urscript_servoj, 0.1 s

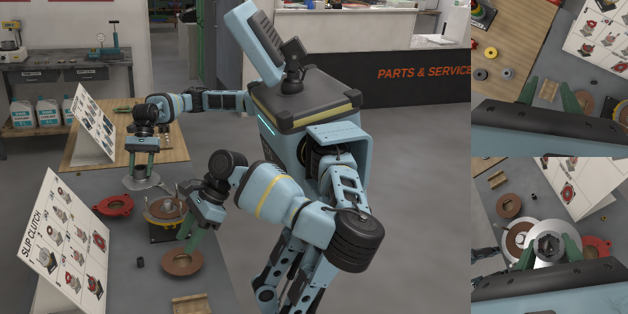R joints 92 45 -74 99 -85 65 -22, 525 -126 191, 17 56 -81, 96 -30 0, 49. L joints 100 77 -73 132 -110 88 65, 432 356 253, 51 10 -86, 19 -98 0, 45. Torso joints 488. Base. Camera 514 1128 855, -22 -87 -44, -97 24 2
servoj([1.6025, 0.7835, -1.2950, 1.7359, -1.4864, 1.1293, -0.3842]) # right
rq_move(142) # right
servoj([1.7502, 1.3361, -1.2655, 2.3070, -1.9224, 1.5329, 1.1382]) # left
rq_move(151) # left
set_torso([0.488])
set_base([0.000, 0.000, 0.0000])

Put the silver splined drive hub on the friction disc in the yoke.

servoj([1.6044, 0.7861, -1.2950, 1.7558, -1.4916, 1.1274, -0.3647]) # right
rq_move(165) # right
servoj([1.7488, 1.3385, -1.2662, 2.3090, -1.9229, 1.5313, 1.1384]) # left
set_base([0.000, 0.000, 0.0001])
